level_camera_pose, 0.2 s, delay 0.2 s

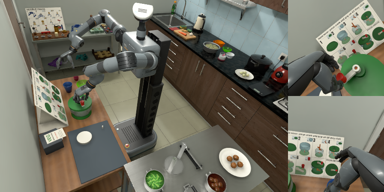R -515 839 1206, 9 88 -47, -98 -1 -20, 90, tips 17 -7 124, 28 100 125, 6 100 125, -13 40 66. L -328 896 921, -5 100 2, 90 4 44, 36, tips 17 -20 123, 26 -73 125, 6 -73 125, -13 -40 67. Base. Camera 1892, 8 66 75, 99 -12 0
R371710551509588453402499480090t500500500i500500500m500500500r500500500 L418724480495600502590504544036t500500500i500500500m500500500r500500500 B500500500

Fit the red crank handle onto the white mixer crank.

R371710552510588453402500480090t500499500r500500499 L418723480500600500590500544037t500501500
